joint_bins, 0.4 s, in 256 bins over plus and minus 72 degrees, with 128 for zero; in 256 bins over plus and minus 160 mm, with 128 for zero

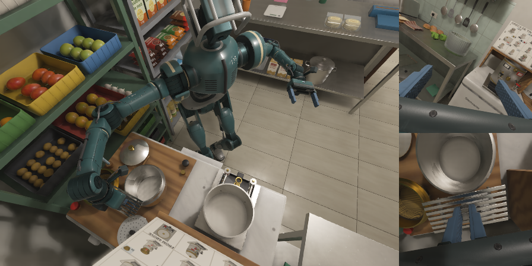R joints 117 76 -103 64 91 -107 42, 407 -601 212, -3 3 -100, 81 59 -1, 13. L joints -42 53 37 139 -88 19 -12, 403 286 207, 86 -51 -7, -48 -84 25, 110. Torso joints 379. Base. Camera 680 -388 863, -49 21 -84, 48 88 -6

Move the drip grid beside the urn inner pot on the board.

128 128 128 128 128 128 128 0 128 128 128 128 127 128 129 255 128 114 177 128
